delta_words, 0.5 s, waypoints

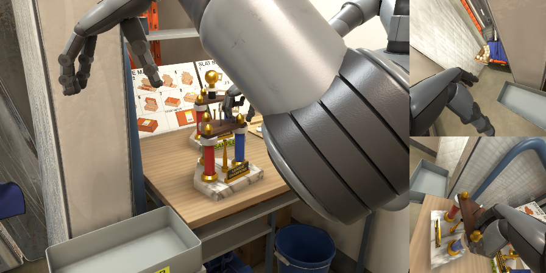R 101 315 916, 1 100 1, -100 0 6, 30, tips 16 23 123, 26 70 125, 6 70 124, -13 40 66. L -137 101 478, 1 100 1, 100 -1 1, 96, tips 17 13 122, 29 -106 123, 6 -107 125, -18 -107 121. Base. Camera 509, -1 38 93, 100 3 0

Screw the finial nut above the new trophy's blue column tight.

R left 1 up 1 away 1 ccw 36 open 1t500500500i500500500m500500500r500500500 L left 1 near 1
